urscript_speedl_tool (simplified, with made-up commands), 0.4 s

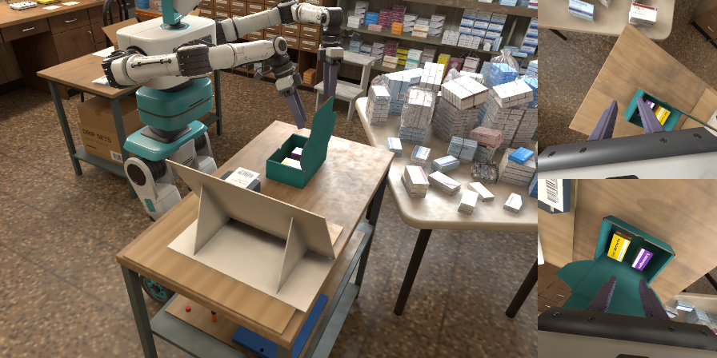R 130 627 1223, 39 90 -19, 21 11 97, 52. L 237 586 1371, 6 98 -17, 19 -18 -97, 45. Base. Camera 811, 2 58 82, 100 -3 0

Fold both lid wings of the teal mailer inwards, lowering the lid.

right: speedl(in_tool([-0.092, -0.162, -0.180, -0.05, 0.12, -1.16]), a=5)
right: rq_move(163)
left: speedl(in_tool([-0.016, 0.112, 0.008, -0.13, 0.28, -1.30]), a=5)
left: rq_move(165)
set_base([0.000, 0.000, 0.000])
